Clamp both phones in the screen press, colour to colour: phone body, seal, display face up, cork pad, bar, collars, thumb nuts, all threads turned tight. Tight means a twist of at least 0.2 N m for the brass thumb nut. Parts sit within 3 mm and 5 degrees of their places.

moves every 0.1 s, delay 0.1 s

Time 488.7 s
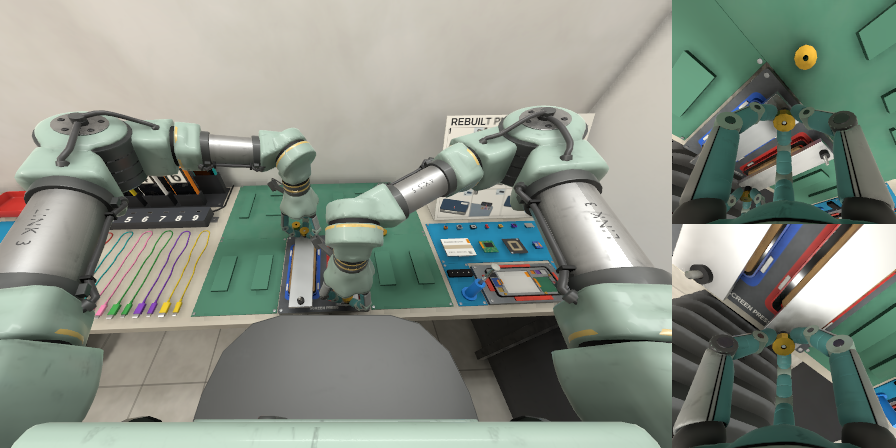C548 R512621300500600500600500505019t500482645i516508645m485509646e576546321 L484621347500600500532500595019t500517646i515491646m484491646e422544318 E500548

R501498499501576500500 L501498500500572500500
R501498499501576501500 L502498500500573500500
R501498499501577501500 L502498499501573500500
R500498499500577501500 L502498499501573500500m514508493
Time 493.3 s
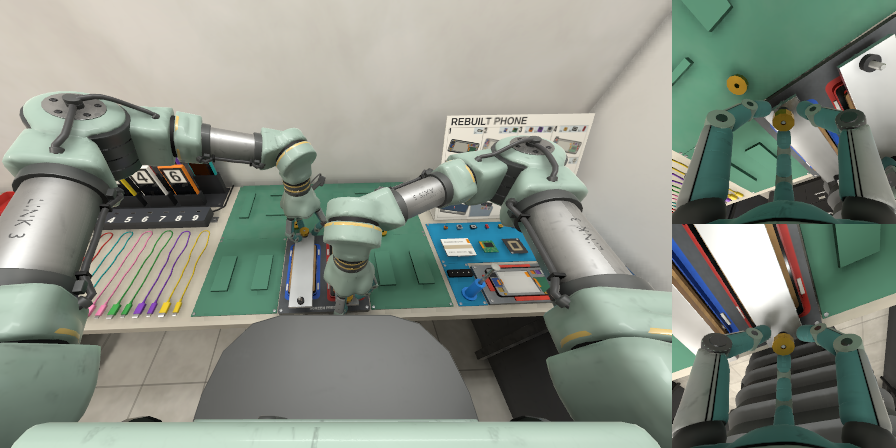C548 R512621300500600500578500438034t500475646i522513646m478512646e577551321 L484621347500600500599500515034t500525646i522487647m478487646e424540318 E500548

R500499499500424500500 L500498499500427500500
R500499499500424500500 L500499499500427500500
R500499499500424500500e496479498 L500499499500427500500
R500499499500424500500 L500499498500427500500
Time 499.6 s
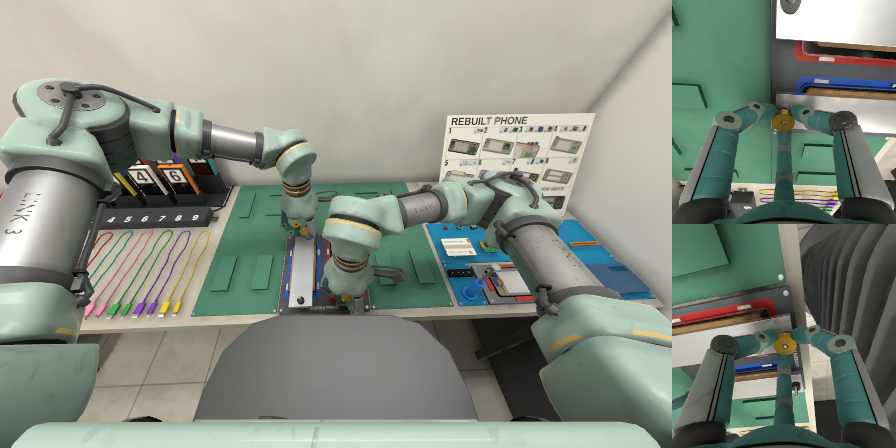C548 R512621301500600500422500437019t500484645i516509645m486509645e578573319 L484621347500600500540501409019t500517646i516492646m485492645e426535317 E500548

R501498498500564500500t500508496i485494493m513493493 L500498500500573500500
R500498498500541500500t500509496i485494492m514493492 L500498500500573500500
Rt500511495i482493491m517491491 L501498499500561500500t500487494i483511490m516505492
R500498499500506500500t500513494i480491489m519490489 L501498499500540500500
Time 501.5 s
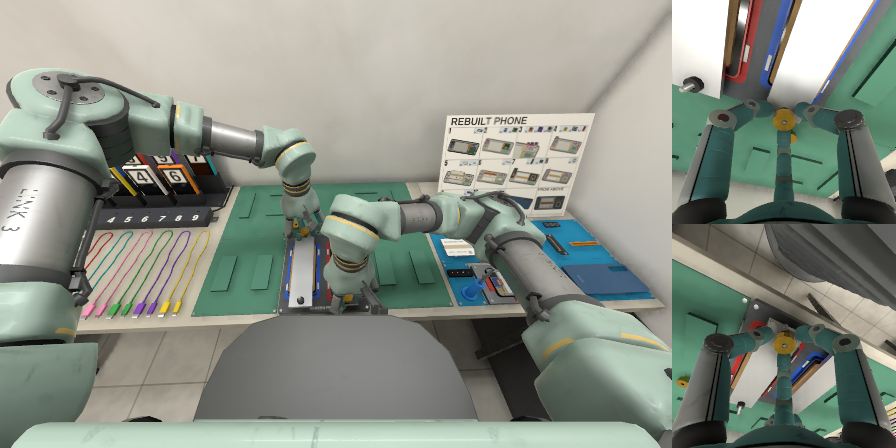C548 R512621301500600500400500500031t500476646i521512646m480512646e577579318 L484621347500600500441500419031t500524646i521489646m480489646e426533317 E500548

R500499498500478500500 L500499499500478500500t500501501m498499501
R500499498500457500500t500499500m499500500 L500499499500456500500
R500499499500440500500 L500499499500438500500
R501499499500432500500 L500498499500430500500
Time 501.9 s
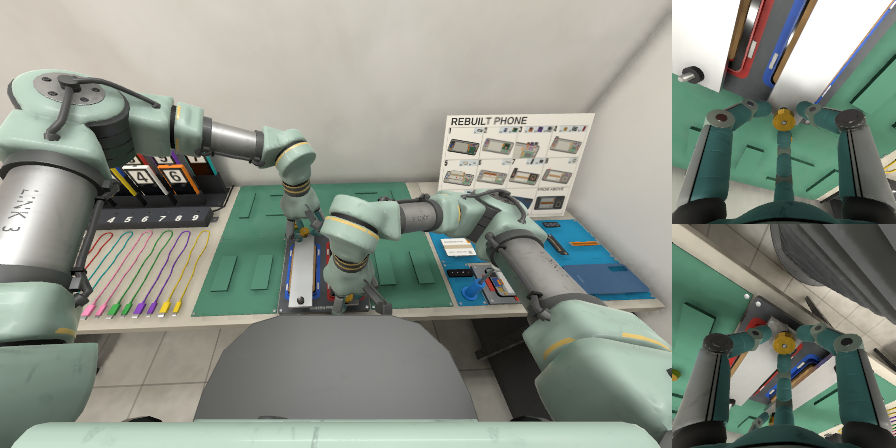C548 R512621300500600500403500474034t500475646i522513646m478512646e577575319 L484621347500600500464500407034t500525647i522488646m478488647e426534317 E500548

R501498499500430500500 L500498498500427500500
R500498498500429500500 L500498498500427500500
R500498498500429500500 L501499498500427500500
R500499499500429500500 L500499499500427500500
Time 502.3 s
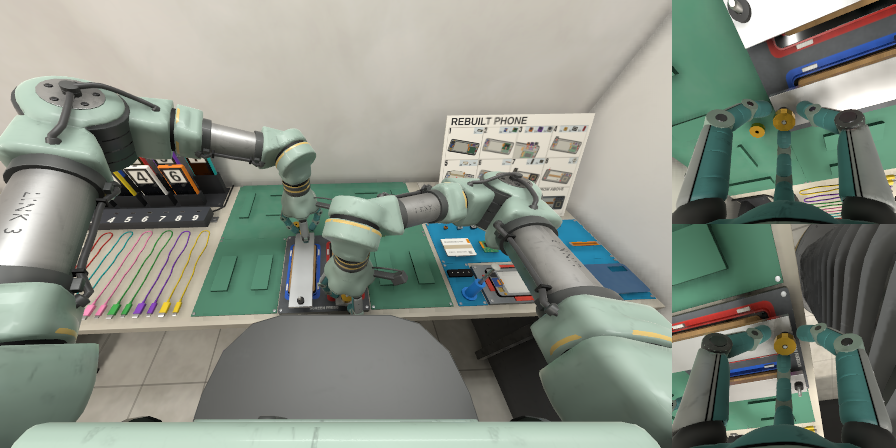C548 R512621300500600500449500414034t500475646i522513646m478512646e578566320 L484621347500600500541500409034t500525647i522488646m478488647e425536317 E500548

R500499499500429500500 L500499499500426500500
R500499499500429500500e499477501 L500498499501426500500
R500499498500429500500 L501498499501426500500
R500499498500428500500 L500498498500427501500
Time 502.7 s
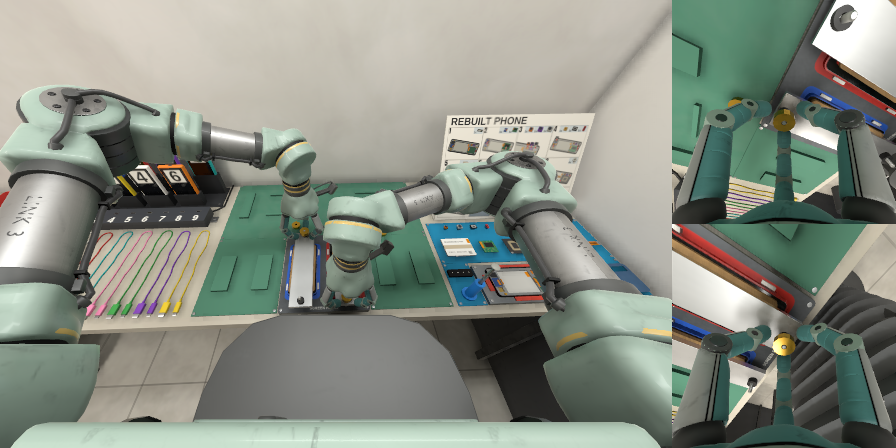C548 R512621300500600500524500403034t500475646i522513646m478512646e578558321 L484621347500600500594500467034t500525647i522488646m478488647e424537318 E500548

R500499499500428500500 L500499498500427500500
R500499499500428500500 L500499499500427500500
R500498499501429500500 L500499499501427500500
R500498499500429500500 L501499499501427500500
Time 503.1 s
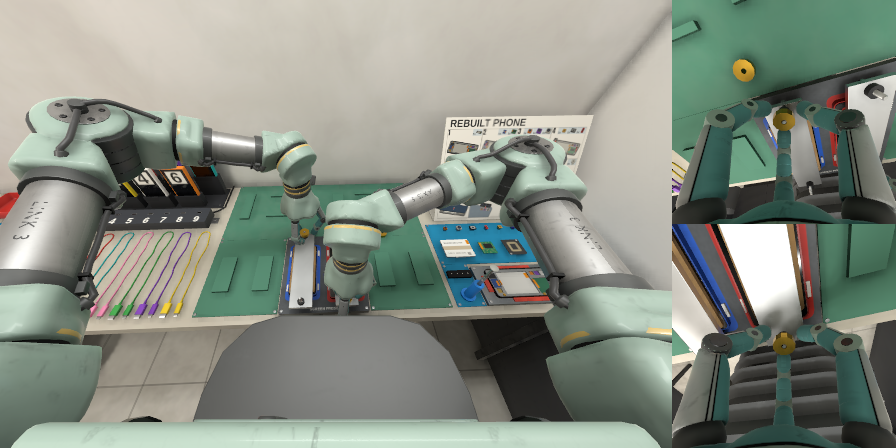C548 R512622300500600500586500449034t500475646i522513646m478512646e577551321 L484622347500600500589500545034t500525647i522488646m478488647e423542318 E500548

R501499499500429500500 L501499499501427500500
R501499499500429500500 L501498499500427500500e499508500
R501499499500429500500 L500499498500426500500
R500499499500429500500 L500498499500426500500
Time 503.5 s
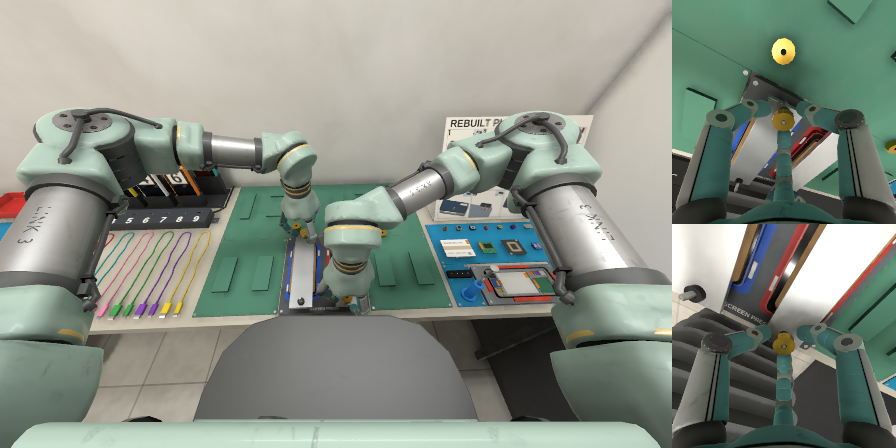C548 R512622300500600500597500525034t500475646i522513646m478512646e575543321 L484622347500600500530500595034t500525647i522488646m478488647e423544318 E500548

R500498499500429500500 L500498499500426500500
R500498499500428500500 L500498499500431500500
R500499499500428500500 L500499499500449500500
R500499499500432500500
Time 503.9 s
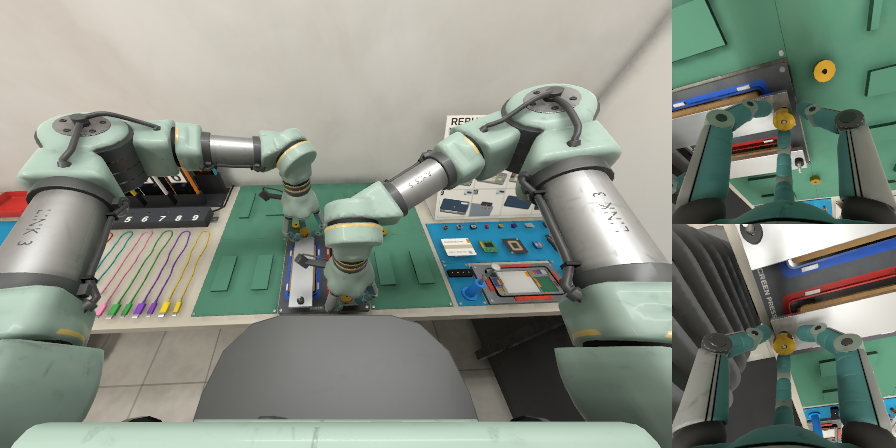C548 R512621300500600500551500586034t500475646i522513646m478512646e573535320 L484621347500600500453500588034t500525647i522488646m478488647e422546318 E500548

R501499499500451500500
R501499499500472500500
hold
hold
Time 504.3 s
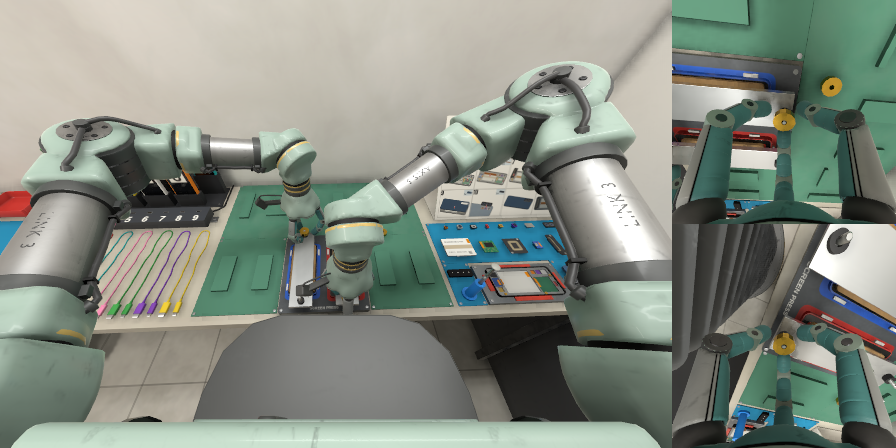C548 R512621300500600500501500600034t500475646i522513646m478512646e572532319 L484621347500600500439500579034t500525647i522488646m478488647e422547318 E500548

hold
hold
Rt500505500i497498500m504498500 Lt500494500i496502501m505503500
hold
Lt500494500i496502500m505503500
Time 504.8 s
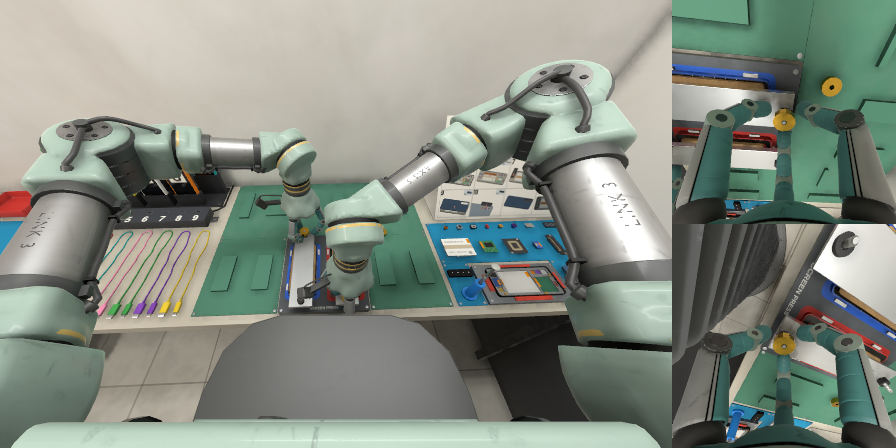C548 R512621300500600500500500600031t500477646i521512646m480512646e572532319 L484621347500600500439500579030t500522647i521488647m480489647e422547318 E500548

Rt500504500i497498500m504498500 Lt500498499m502501499
Ri497498500 Lt500494498i493504497m507504497
Lt500491496i489506495m511506495
Rt500503499i497498499m504497498 Lt500494498i494503497m507504497
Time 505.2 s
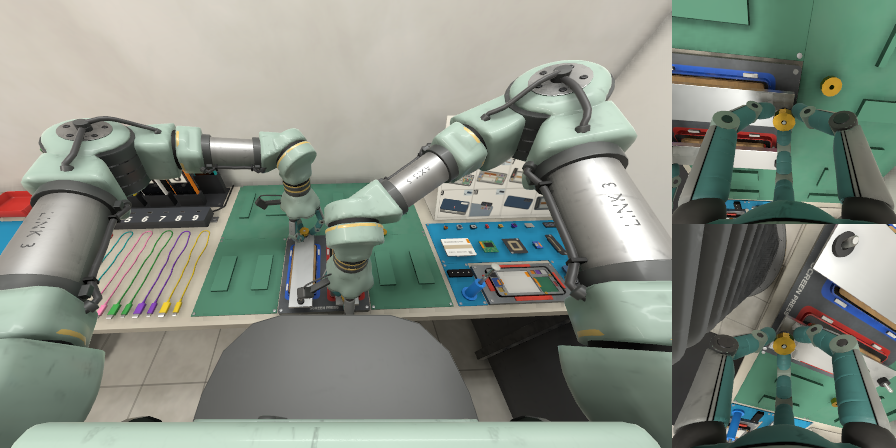C548 R512621300500600500500500600023t500481647i517510646m483510647e572532319 L484621347500600500439500580021t500518646i516491646m484491646e422547318 E500548

Rt500509496i490495495m511494494 Li494504497m507504497
Rt500512494i487493493m514492492 Lt500494497i493504497m507505496
Rt500510495i489494494m512493493 Lt500493497
R500498499500511500500t500508496i490494495m511494495 L500498499500511500500i494504497
R500498499500532500500 L500498499500533500500
R500498499500552500500 L501498499500554500500
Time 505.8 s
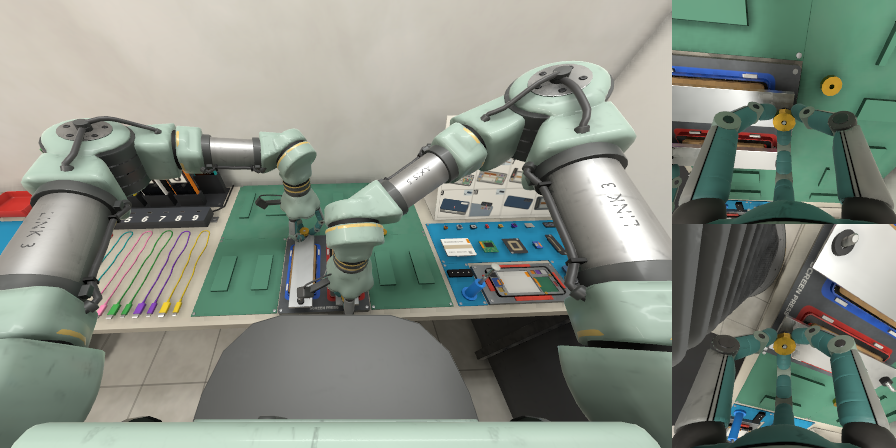C548 R512621300500600500510500599020t500482646i516509645m485509646e572533319 L484621347500600500448500585020t500518646i516490646m484491646e422546318 E500548

R500498499500564500500t500509496m511494494 L501498499500567500500
R500498499500568500500 L501498499500571500500
R499498499500569500500 L501498499500572500500
R500498499500570500500 L501498499501573500500i493506496
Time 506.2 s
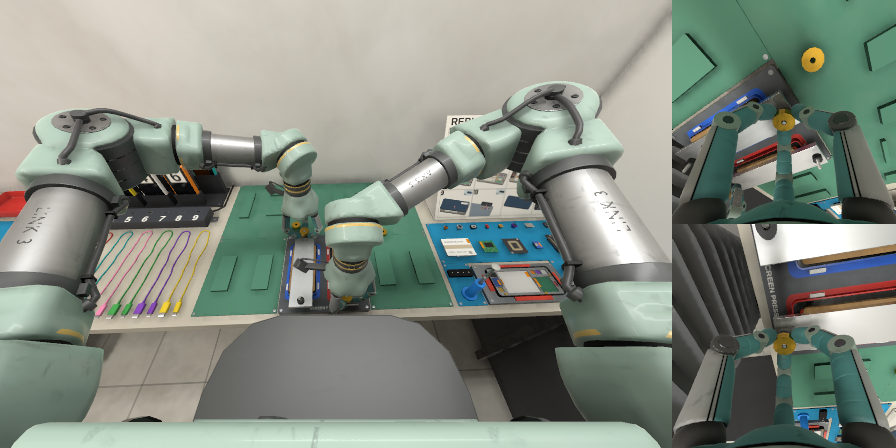C548 R512621300500600500573500569020t500482646i516509645m485509646e574539320 L484621347499600500519500598020t500518646i516490646m484491646e423543318 E500548

R500498499500570500500 L501498499500573500500
R500498499500570499500t500510496i488494494m512492494 L501498499500573500500
R500498499500570499500t500508496i490495495m510493495 L501498499500573500500t500493497i492507496m509505496
R500498499500570499500 L501498499500573500500t500494497i493506496m507505496
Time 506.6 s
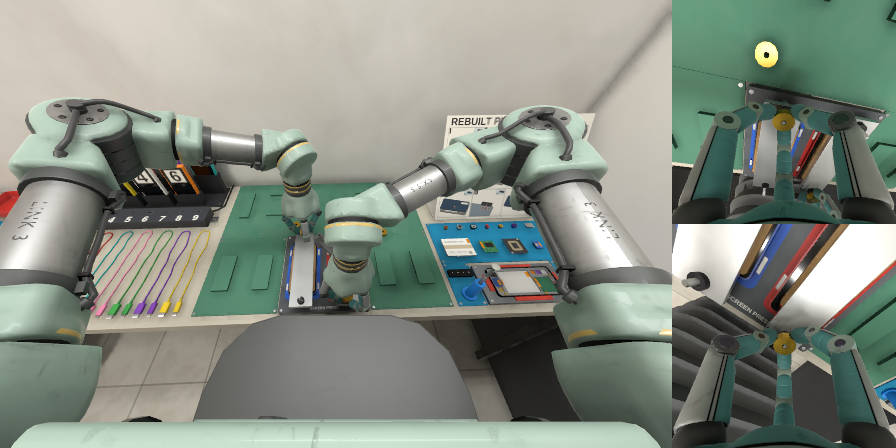C548 R512621300501600499600499499020t500483646i516509645m485509646e576546321 L484621347500600500584500554020t500518646i516490646m484491646e424540318 E500548

R500499499501570500500m509493495 L501498498500573500500t500493497i492507496m509505496
R500499499501570500500 L501498498500561500500t500494497i494506496m508504496
R501498499500570500500 L501498498500540500500t500493497i493508496m510505496
R501498499500558500500 Lt500494497i494508496m509504496
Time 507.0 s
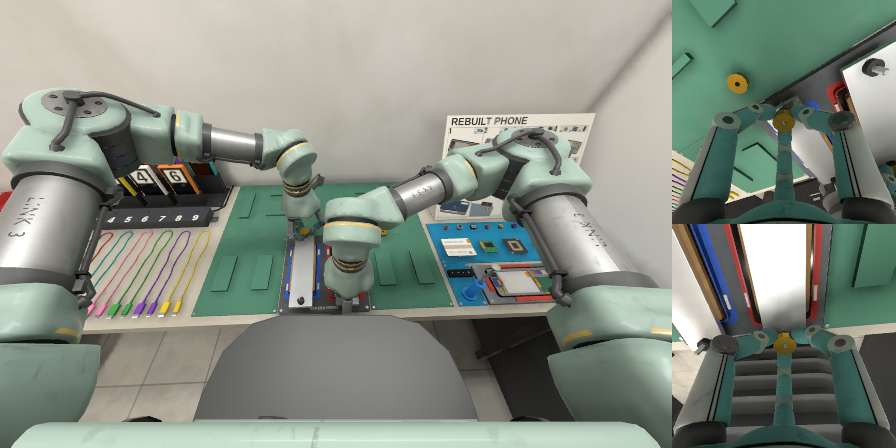C548 R512621300500600499571499430020t500482646i517508645m485509646e577553321 L484621347500600500599500488020t500517646i515489646m483492646e425538318 E500548

R501498499500538500500 Lt500493497i492509495m511504495
Rt500509496i488496494m510492494 Lt500492496i491510494m513504494
Rt500510495i486495493m511491493 Lt500491496i490511494m514505494
Rt500512494i484495492m513490492
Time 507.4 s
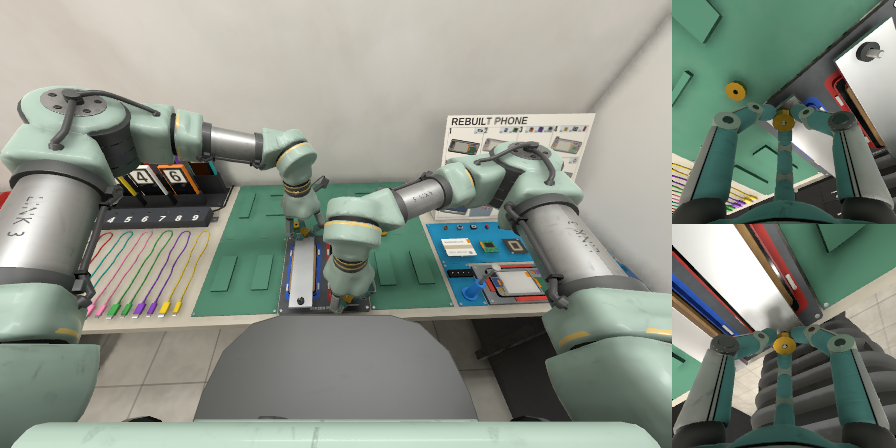C548 R512621300500600499544499410019t500482646i517508645m486509646e578557321 L484621347500600500598500483020t500517646i515490646m483492646e425537317 E500548

Rt500513494i482494491m514488491 Lm514505493
Rt500516492i478491488m518486488 Lt500488494i487512491m518507491
Rt500522487i472487480m525482480 Lt500480489i477517483m527512483
R501498499500504500500t500523486i471486479m526482479 L500498498500504500500t500476486i473520478m531515478
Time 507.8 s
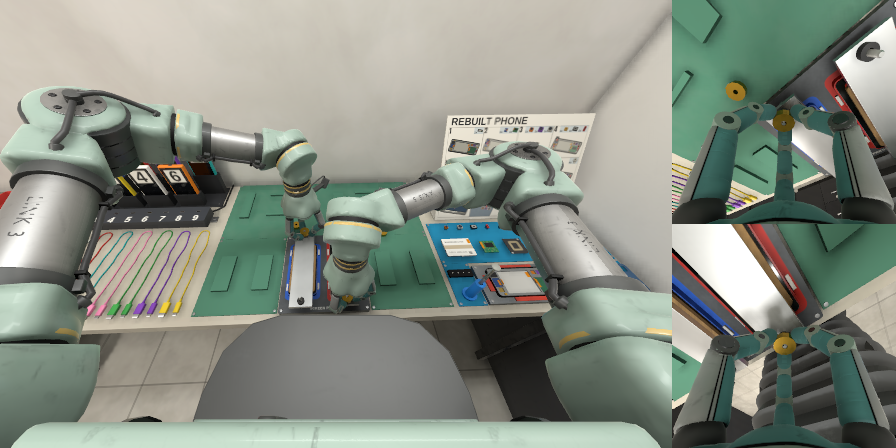C548 R505617301500600499545499411018t500483645i516508645m486508645e571553323 L477617347500600500599500484019t500517646i515491645m484492646e418534317 E500548

R501498499500523500500 L500498498500524500500m531515477
R501498498500545500500 L500498498500546500500i473517479
R501498498500562499500 L500498498500565500500i472515480
R501498498500570499500 L500498498500573500500
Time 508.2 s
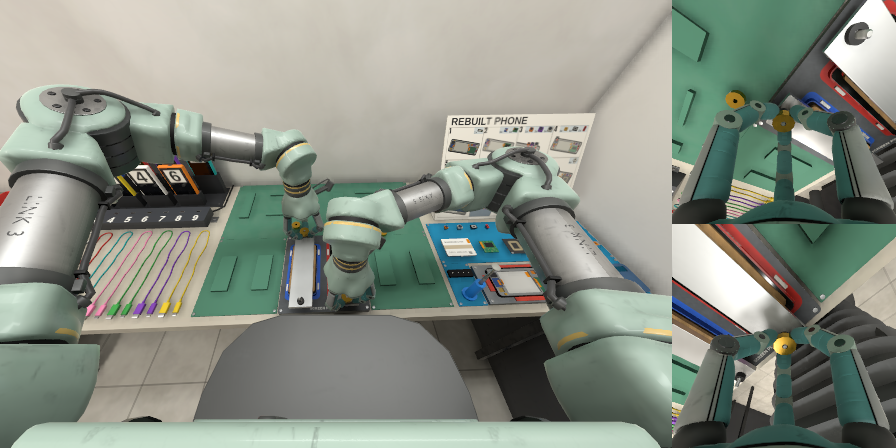C548 R504617301500600499510499401018t500483645i516508645m486508645e571557322 L477617347500600500586500449017t500516645i515493645m484492646e418533317 E500548

R501498497500573499500 L500498498500576500500
R501498497500571500500 L500498498500573501500
R501498496500552500500i469491480m523479481 L499498498500554501500i475517481m533512478
Ri469495481m522476480 Lm535510477
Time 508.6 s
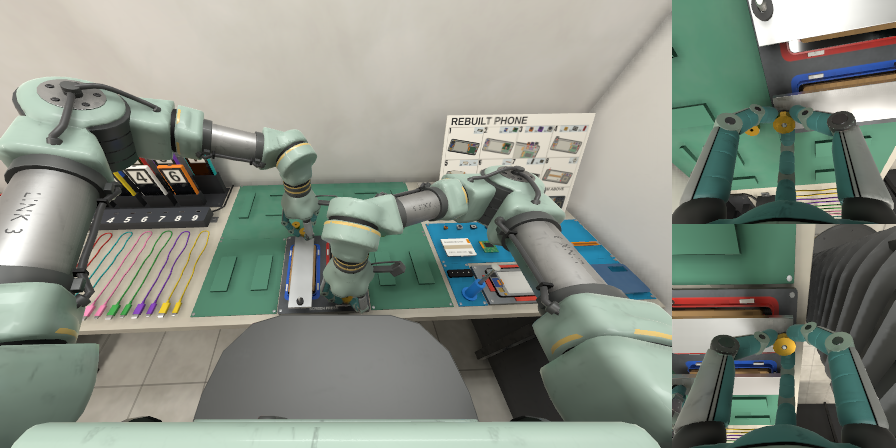C548 R505618301500600500440499420017t500484645i517501644m490514644e571565321 L477617347500600500525500403018t500516645i511489644m481497646e419531317 E500548

Ri469499482m520473480 Li479522481m537508476
R499497497t501522487i468501482m519471479 Lt499478487i479524480m536505477
R499497497499501500500
Rt501523487i467502482m518469479 Lt499478487i479526480m536503478
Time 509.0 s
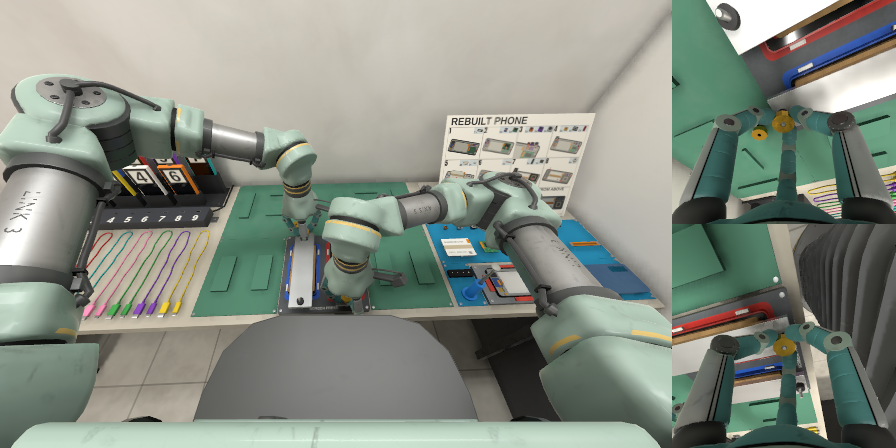C548 R505618301500600500432500427017t500484645i517500643m490514644e571566321 L476617347500600500515500401017t500515645i512488645m483498645e419531317 E500548

hold
R499497497500500500500t500512494i483497491m514486490 Lt500488494i487512491m521502490
Rt500500499i500499500m501501500 Lt500499500i499500500m500501500
Rt500499500i501500500m499501500 Lt500501500i501499500m499499500
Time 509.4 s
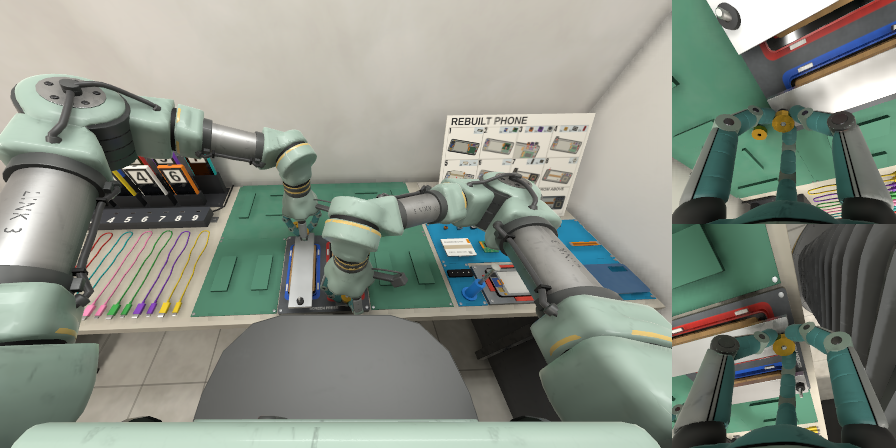C548 R505617301500600499432499427019t500482645i517500644m490514645e571566321 L476617347500600500515500401019t500516646i512487645m482498645e419530317 E500548

Rt500498500i502502500m497501500 Lt500503500i502499500m498498500
Rt500498500i502503500m497501500 Lt500503499i503499499m498497499
Rt500498499i502503500 Lt500505500i506499500m497495500
R500499499m498501500 Lt500505500i507500501m498493501
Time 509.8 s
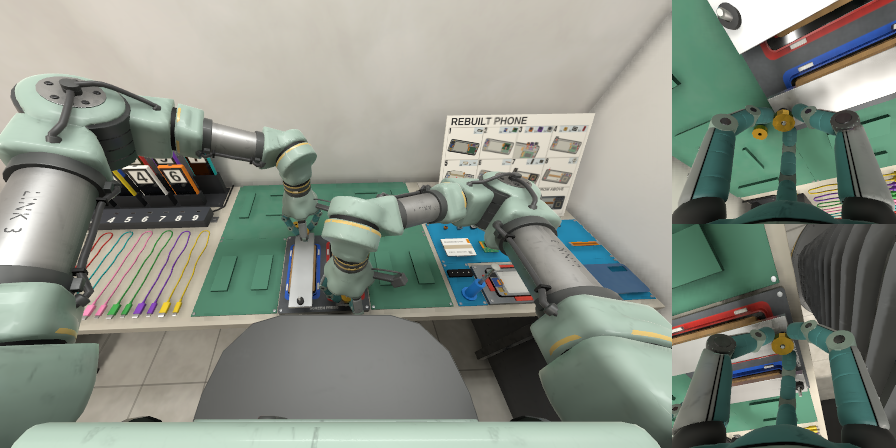C548 R512621300500600499431499428025t500479646i520502644m487516645e578570320 L484621347500600500514500401026t500520645i515485645m479495645e426534317 E500548

Lt500504501i506501502m499493501
R500499499500490500500 L501499499500490500500t500503501m500495501
R500499499500471500500 L501499499500472500500i502501501m500497501
R500499499500453500500 L501499499500453500500
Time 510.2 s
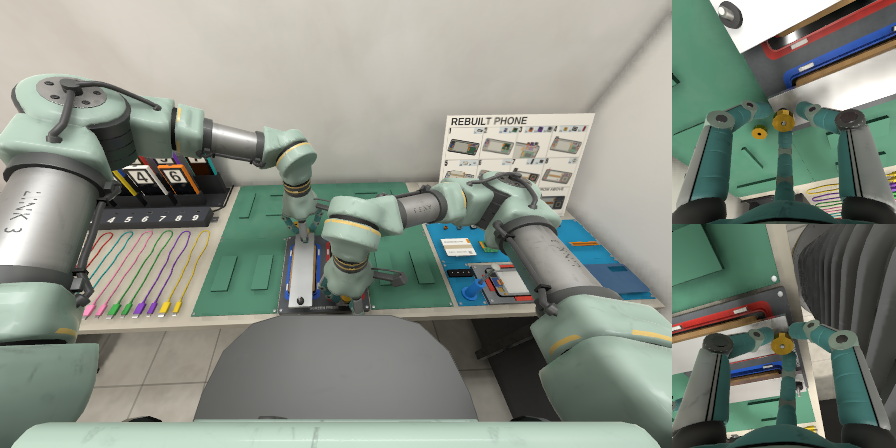C548 R512621300500600499438499422027t500478645i521503644m486516645e578569320 L484621347500600500523500403034t500525647i521486646m478489646e426535317 E500548

R500499500500442500500t500499501i501503501m497499501 L500499499501442500500
R500499499500438501500t500498501i501506501m495498501 L500498499501438500500m500499500
R500499499500437501500t500498501i501506502m495498501 L500499498500437500500
R500499499501437501500t500498501i501506502m496498501 L500499498500437500500
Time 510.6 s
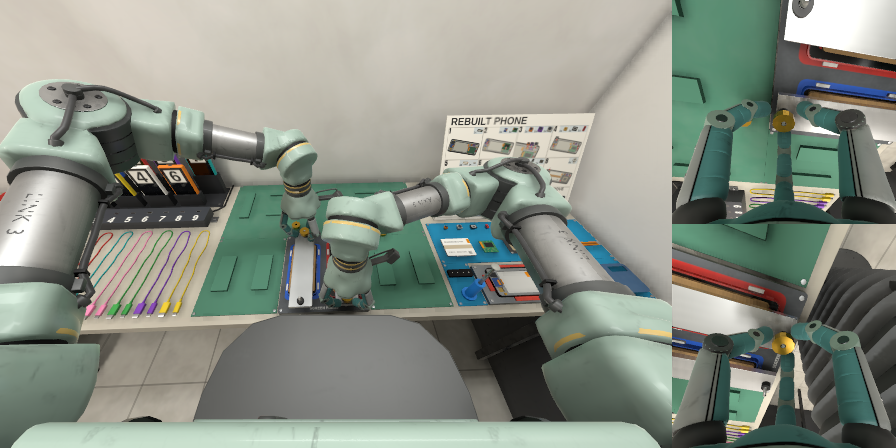C548 R511621300500600499498499400030t500477646i521508645m482514646e578561321 L484621347500600500577500436034t500525647i522487647m478487647e426536318 E500548

R500499499501437501500m497499501 L500499499500436500500
R500499499501436500500i500503501 L500498499501436500500
R500499499500436500500t500499500 L500499499501436500500
R500499499500447500500 L500499499501447500500
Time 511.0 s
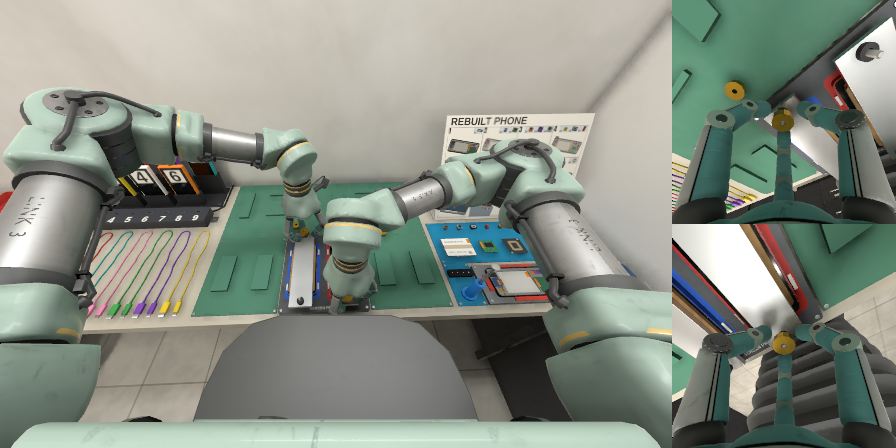C548 R511621300500600500563500423033t500475646i522512647m479513647e577554321 L484621347500600500600500501035t500525647i522487647m478487647e425538318 E500548

R500499499500466500500m499499500 L500499499500466500500
L500498499500484500500
hold
hold
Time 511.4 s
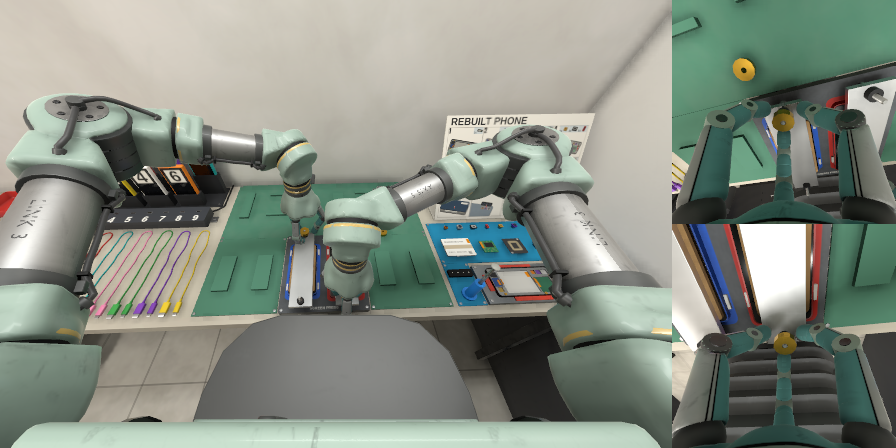C548 R511621300500600500583500445034t500475646i522512647m478512647e577551321 L484621347500600500595500530035t500525647i522487647m478487647e424539318 E500548

hold
Rt500503500i496498500m504498500 Lt500496500i497503500m504502500
Rt500511500i495498500m509495500 L500499499t500492500i493505500m507504500
Ri495497500m504498500 Lt500493497i491505496m509505496
Rt500504500i495497500m505497500 Lt500497500i498501500m502502500
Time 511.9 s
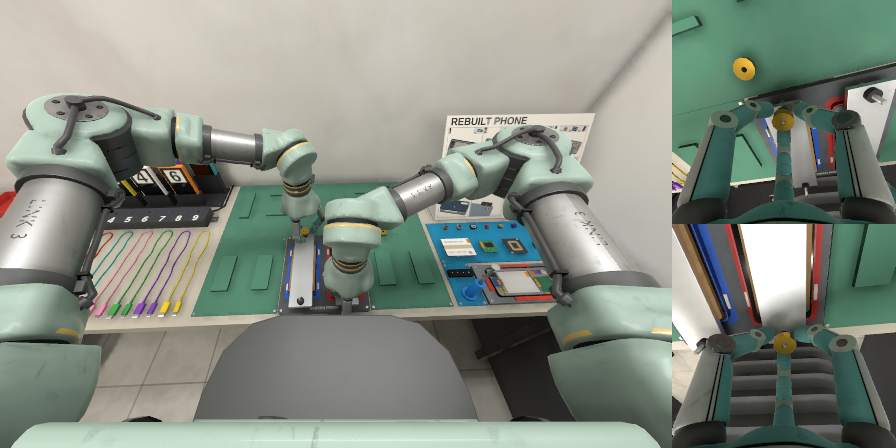C548 R511621300500600500583500445023t500482647i518511647m484509647e576551321 L484621347500600500595500530023t500519646i517490646m483490646e424539318 E500548

Rt500503498i493496497m506497497 Lt500498500i497502499m503502499
Rt500513493i481489489m518489489 Lt500488495i485509492m515509492
Rt500522488i472484480m527484481 Lt500481490i476514485m524513485
R500498499t500523487i472483479m527484480 Lt500483491i477513486
R500498499500503500500t500524486i471482478m528483479 L500498499500502500500m522511487
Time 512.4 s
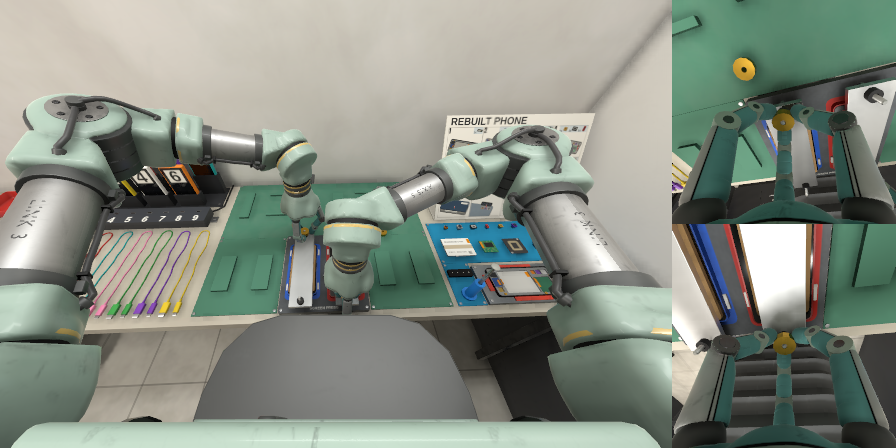C548 R511621300500600500583500444018t500483646i516510646m486508646e576551321 L484621347500600500595500530018t500517645i516491646m485492645e424540318 E500548

R500498500500518500500 L500498499500516500500
R499498500500537500500t500524485 L500498499500531500500
R500498500500552500500 L500498499500544500500i479513486m522510487
R500498500500556500500i469483478m526480479 L500498498500547500500t500482490i477516484m526509484
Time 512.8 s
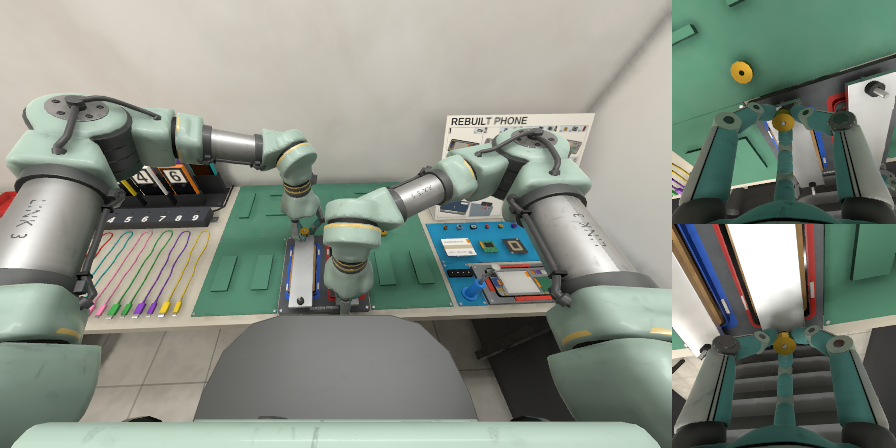C548 R511621300500600499569500428018t500484645i517508646m488511645e577554321 L484621347500600500599500512018t500517645i514489645m483495645e424539318 E500548

R501497501500543500500t500523486i467486477m524478479 L500498498500536500500t500479488i476520481m531508481
Ri464489477m522478480 L500498498500521500500t500477486i476524479m534508478
L500498497500509500500i478525479
Ri462492476m519477481 L500498497i480527480m535507478
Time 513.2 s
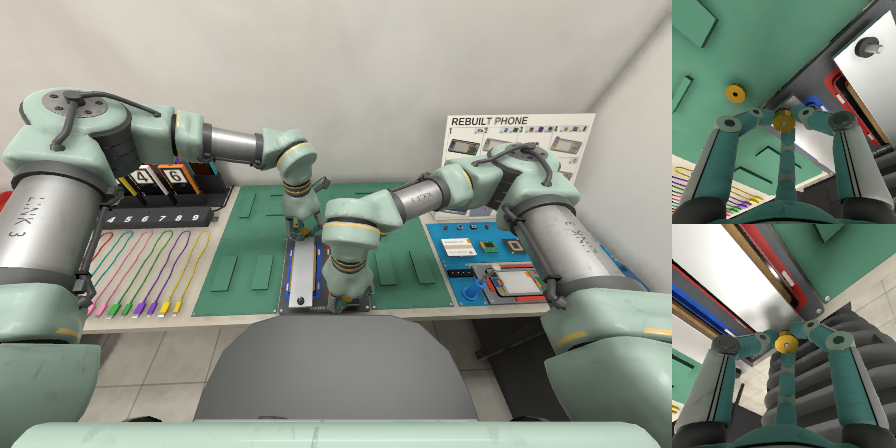C548 R511622300499600499533499406018t500485645i521504646m491511645e578558321 L484621347500600500597500475018t500517645i510486645m482496645e425538318 E500548

hold
Rt501522487i461493476m519476481 Li481528480m535506478
R503497500500511499500 L500498497500508500500
R503497500500528499500t501522487i460494475m519476481e504512499 L500498497500521500500t499477486i481530479m536505478
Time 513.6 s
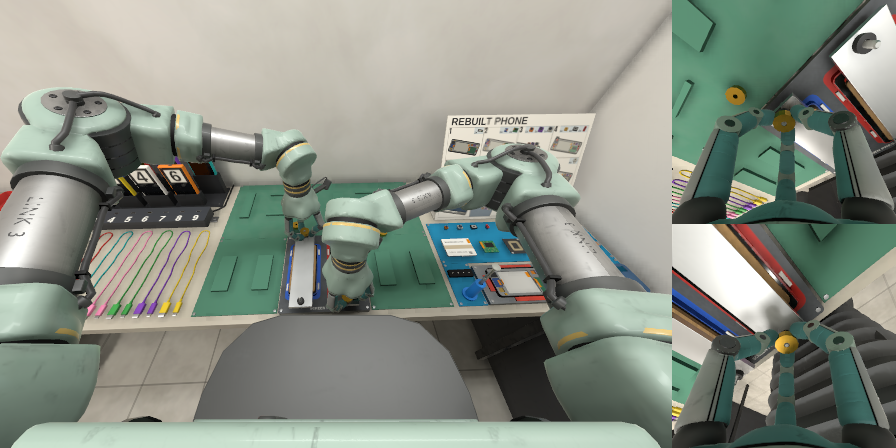C548 R511621300499600499532499405017t500484645i521504646m490509645e578558321 L484621347500600500597500474018t500517645i510487645m483495645e425538317 E500548

R503497500500535499500 L500498497500526500500
R503498499500528500500 L500498497500521501500
Lt499476486i482530479m533510478
Rt501522487i460494474 L501498497
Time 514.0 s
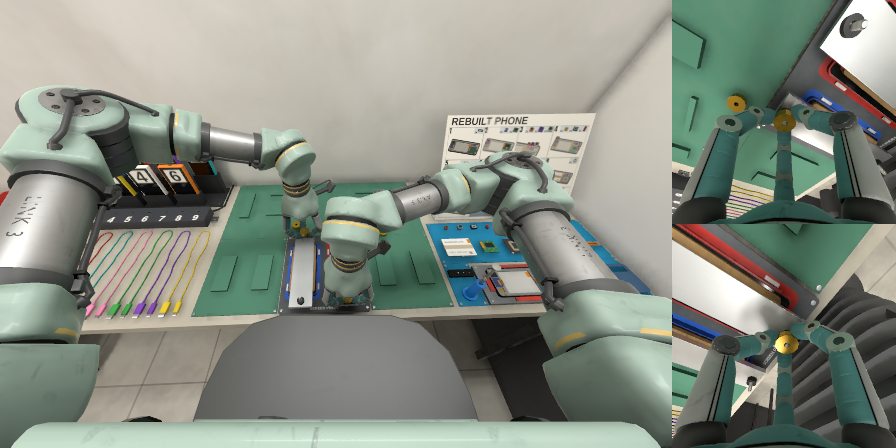C548 R504618301499600499504499400017t500485645i521505647m489507645e571558322 L477617347500600500589500454018t500518646i511488645m485492645e418533317 E500548

Rt501522487i459495474
Rt501522487 Lt499476486i482531479m533509479
Rt501517491i466493480m518486487 Lt499481490i484524484m524510486
R503497498t500506498i488497496m506494497 Lt500493497i494507496m509502496
Rt500499500i501500500m499500500 Lt500501500i501500500m500499500
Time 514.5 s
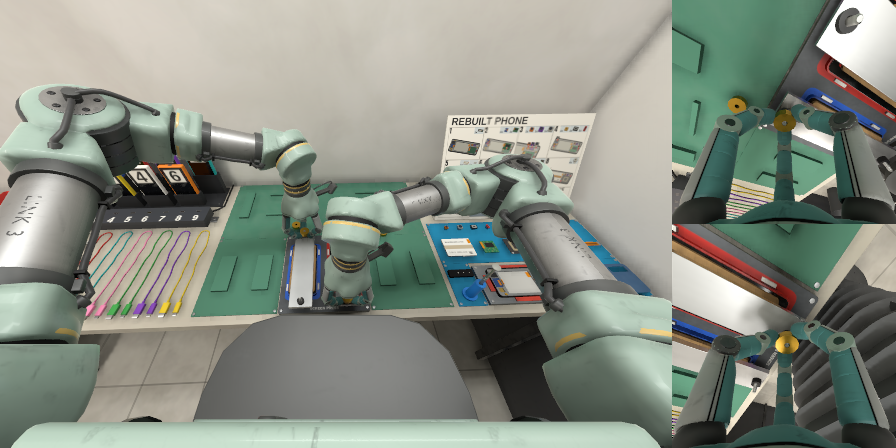C548 R504617301499600499502499400018t500484645i521505647m489508645e571558322 L477617347500600500588500453019t500518646i511487645m484492646e418533317 E500548

Rt500498500i501501500m498500500 Lt500502500i502499500m499498500
Rt500497499i502503499m497501499 Lt500503500i503500500m498498500
Rt500497499i503503500m497501499 Lt500504500i503500500m497498500
Rt500493500i503505500m491504500 Lt500506500i508500500m495497500
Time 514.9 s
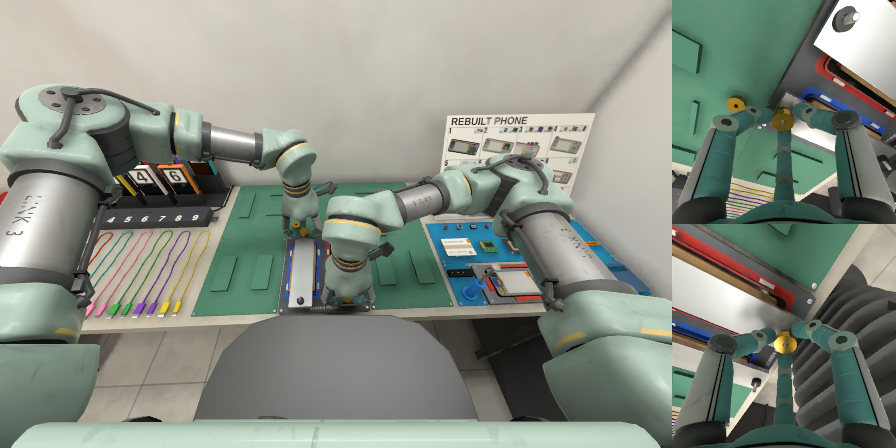C548 R511621300499600499499499400025t500480645i523507646m485510645e578562321 L484621346500600500587500451026t500522646i514484646m482490646e425537317 E500548

R501499499t500492501i501506500m490504501 Li510500501m495497501
Rt500495501m493503501 Li509501501
Ri499503500 Lt500501501i504501501
Ri499502500 Lm499499500
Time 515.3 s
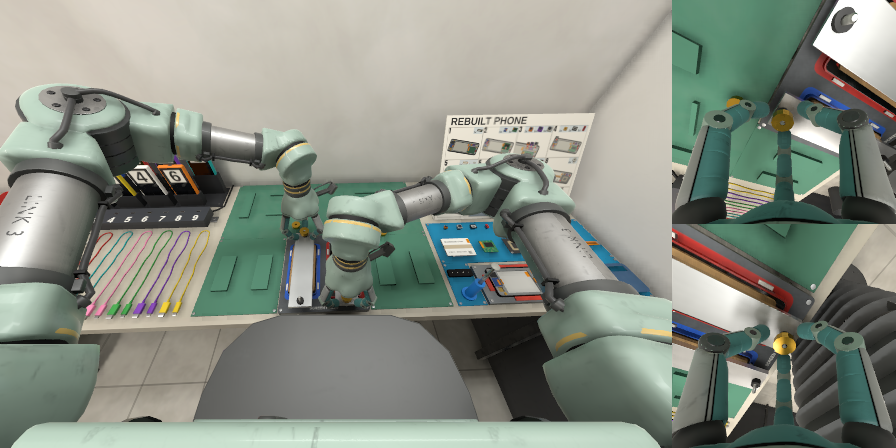C548 R511621300499600499499499400038t500473646i524513646m477513646e578562321 L484621346500600500587500451037t500526647i523486647m477487647e425537318 E500548

Lt500501500i500501500
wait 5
R500498499 L500497499
R500491499 L500491499
R501484500500499500500 L500484499500499500500
R503479504501494500500 L499479501500490500500
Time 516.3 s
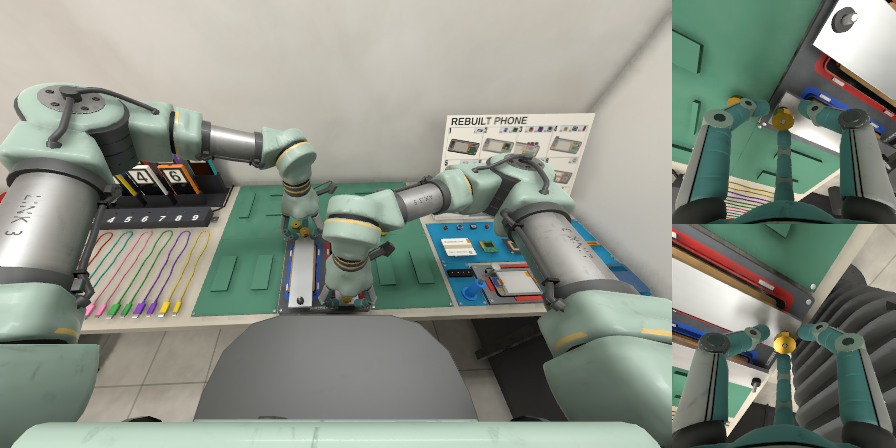C548 R511619300499600499499499400038t500473646i523514646m477513646e578561321 L484619347500600500587500451038t500527646i524486647m477487646e425536317 E500548

R507479510500486500500 L498479502500478500500
R514482522500470500500 L496484506500461500500e500492498
R520487533500455500500 L495489509500448500500e499498499
R526491541500443500500 L494494512500439500500e499502500
